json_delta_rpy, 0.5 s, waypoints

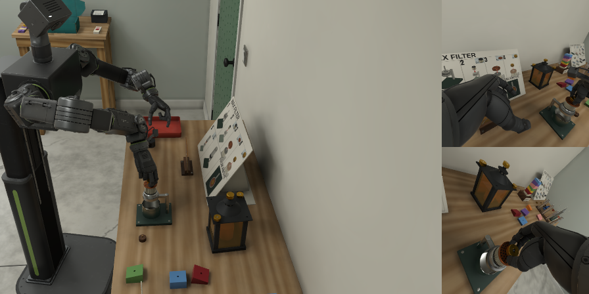R 478 -219 167, -1 3 -100, 60 -80 -3, 16, tips 11 27 104, 21 56 105, 5 55 104, -9 35 47, -18 35 43. L 461 28 253, 0 -71 -71, -100 0 0, 37, tips 12 -5 105, 13 -73 106, 6 -37 62, -8 -33 55, -18 -32 50. Base. Camera 762 -1342 1096, -3 83 -56, 99 9 7

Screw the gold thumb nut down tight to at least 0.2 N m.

{"right": {"position": {"x": 2.7, "y": -0.6, "z": 2.1}, "rotation": {"roll": -1.5, "pitch": -0.8, "yaw": -46.2}, "grip": 0.02, "thumb": {"thumb_x": 5.6, "thumb_y": 13.3, "thumb_z": -4.1}, "index": {"index_x": -1.5, "index_y": -8.2, "index_z": -2.1}, "middle": {"middle_x": 0.8, "middle_y": -5.9, "middle_z": -2.1}, "ring": {"ring_x": -0.2, "ring_y": 0.2, "ring_z": -0.1}, "little": {"little_x": 0.3, "little_y": 0.0, "little_z": -0.2}}, "left": {"position": {"x": 0.3, "y": 1.7, "z": 0.0}, "thumb": {"thumb_x": 0.0, "thumb_y": -0.1, "thumb_z": 0.0}, "index": {"index_x": 0.0, "index_y": -0.1, "index_z": 0.0}, "middle": {"middle_x": 0.0, "middle_y": 0.0, "middle_z": 0.1}, "ring": {"ring_x": 0.1, "ring_y": 0.0, "ring_z": 0.0}, "little": {"little_x": 0.2, "little_y": 0.0, "little_z": 0.1}}, "base": {"forward": 0.0, "left": 0.2, "turn_left": 0.0}}
